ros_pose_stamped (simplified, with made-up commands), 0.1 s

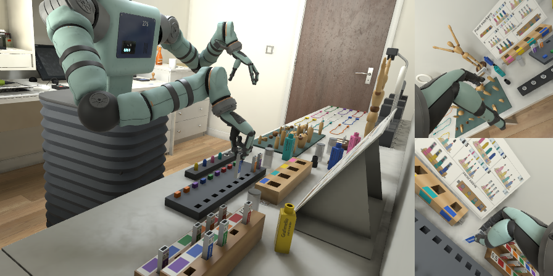R 517 -125 125, 1 -1 -100, 98 -19 1, 0, tips 12 31 104, 14 48 105, 6 38 53. L 359 331 266, 0 0 -100, -100 0 0, 81, tips 13 10 103, 18 -89 104, 3 -90 105. Base. Camera 722 -863 396, -36 89 -29, 91 40 10
right_pose: {position: {x: 0.5171, y: -0.1252, z: 0.1254}, orientation: {x: 0.771, y: 0.636, z: 0.003, w: 0.006}}
right_gripper: {position: 0.0000}
right_thumb: {thumb_x: 0.0125, thumb_y: 0.0308, thumb_z: 0.1043}
right_index: {index_x: 0.0139, index_y: 0.0485, index_z: 0.1053}
right_middle: {middle_x: 0.0057, middle_y: 0.0377, middle_z: 0.0526}
left_pose: {position: {x: 0.3590, y: 0.3311, z: 0.2660}, orientation: {x: 0.707, y: -0.707, z: 0.001, w: 0.001}}
left_gripper: {position: 0.0806}
left_thumb: {thumb_x: 0.0128, thumb_y: 0.0104, thumb_z: 0.1033}
left_index: {index_x: 0.0178, index_y: -0.0891, index_z: 0.1042}
left_middle: {middle_x: 0.0034, middle_y: -0.0896, middle_z: 0.1052}
base: {forward: 0.0000, left: 0.0000, turn_left: 0.000}

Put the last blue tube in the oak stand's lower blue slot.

right_pose: {position: {x: 0.5190, y: -0.1774, z: 0.1330}, orientation: {x: 0.772, y: 0.636, z: 0.001, w: 0.007}}
right_thumb: {thumb_x: 0.0135, thumb_y: 0.0408, thumb_z: 0.1007}
right_index: {index_x: 0.0153, index_y: 0.0380, index_z: 0.1015}
right_middle: {middle_x: 0.0057, middle_y: 0.0377, middle_z: 0.0525}
left_pose: {position: {x: 0.3591, y: 0.3313, z: 0.2661}, orientation: {x: 0.707, y: -0.707, z: 0.001, w: 0.001}}
left_thumb: {thumb_x: 0.0127, thumb_y: 0.0103, thumb_z: 0.1033}
left_middle: {middle_x: 0.0034, middle_y: -0.0895, middle_z: 0.1052}
base: {forward: -0.0001, left: 0.0000, turn_left: 0.000}
